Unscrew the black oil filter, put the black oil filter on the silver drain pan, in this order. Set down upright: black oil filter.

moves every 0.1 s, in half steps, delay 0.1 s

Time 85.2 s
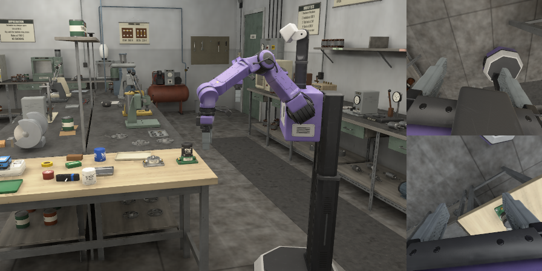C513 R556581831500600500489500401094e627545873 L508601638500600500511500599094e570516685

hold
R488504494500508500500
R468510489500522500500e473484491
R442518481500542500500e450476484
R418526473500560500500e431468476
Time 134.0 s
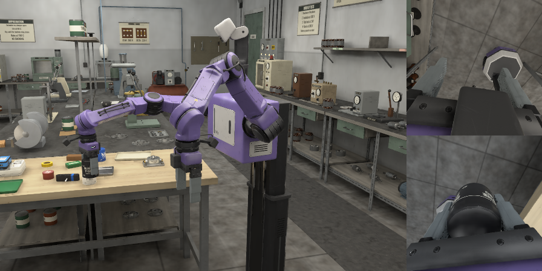C513 R381628637500600500437500577069e443564693 L486601507500600500462500592094e518516578

R503498501 B543496438
B538497444
L506498499 B534497452
R504496498 B528498461
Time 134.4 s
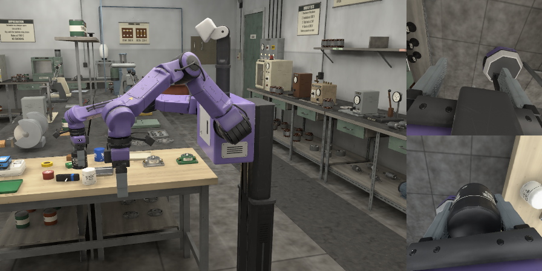C513 R360628668500600499454501589069e432564711 L436601518501600500482500598094e479516582

B523498468
R505496496 B516498477
R505494496 L506498499 B510498485
R505494496 L508498498 B504499494
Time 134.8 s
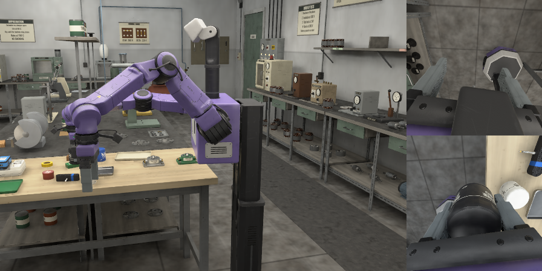C513 R353628681500600499462501593069e429564717 L415601526501600500490500600094e467516585

hold
hold
hold
hold
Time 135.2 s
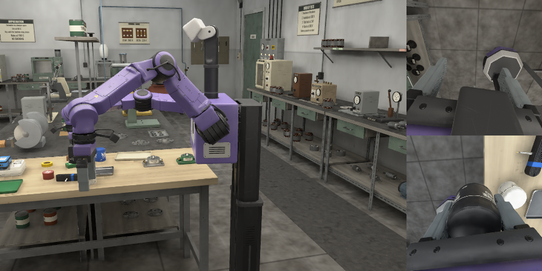C513 R353628681500600500462500593069e429564717 L416601526500600500490500600094e467516585

hold
hold
R502498499
hold
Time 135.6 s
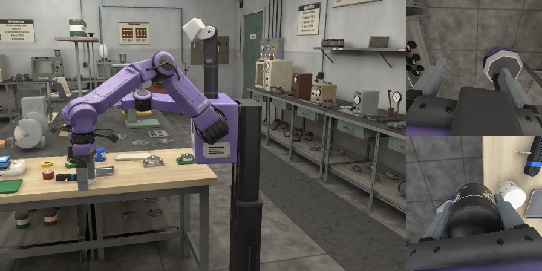C513 R353628682500600500463500593069e429564717 L415601526500600500491500600094e467516585

hold
hold
R502498514 B500500500
R506498531
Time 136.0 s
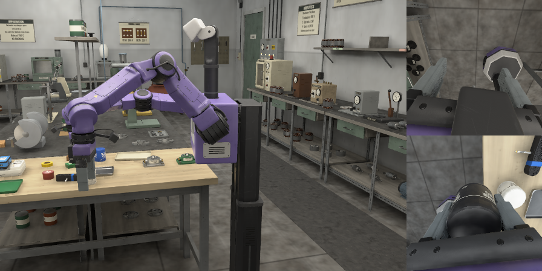C513 R353628682500600500463500593069e429564717 L415601526500600500491500600094e466516585

R509498556500506500500
R510500577500512500500
R513502602500516500500
R517504623500518500500
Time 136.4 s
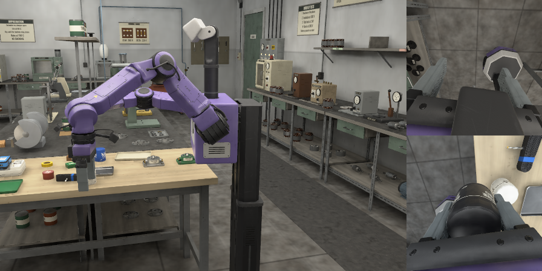C513 R354628692500600500467500594069e430562727 L415601526500600500491500600094e467516585

R520508635500520500500
R521512641499520498500e531498598
R521516641499520498500e532506591
R521524641501520497500
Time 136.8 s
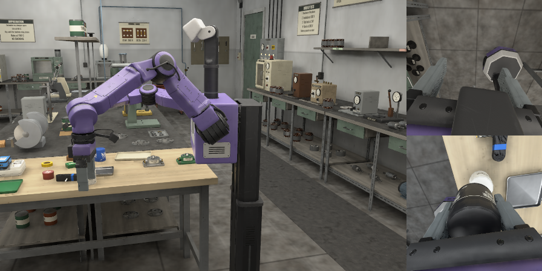C513 R357630713500600499477501597069e434560742 L415601526500600500491500600094e467516585

R520532639502520499500
R518542635502520499500
R517554629500520500500
R518568620500520500500
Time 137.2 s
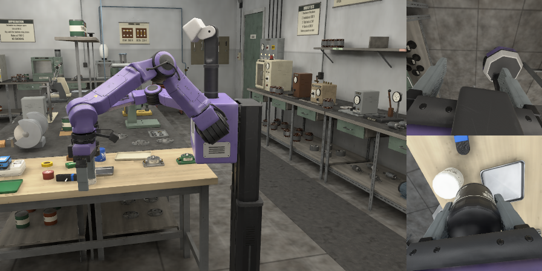C513 R359636733500600500487500599069e439563753 L415601526500600500491500600094e466515585

R514586604500520500500
R513598583500520500500
R509600556501520502500
R506592535503518501500e497550495
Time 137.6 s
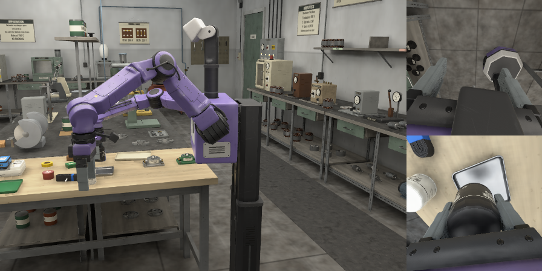C513 R361650748501600499498501600069e441569756 L415601527500600500491500600094e466515585

R503572516503518501500
R501552506501518502500
R501530502500514500500
hold
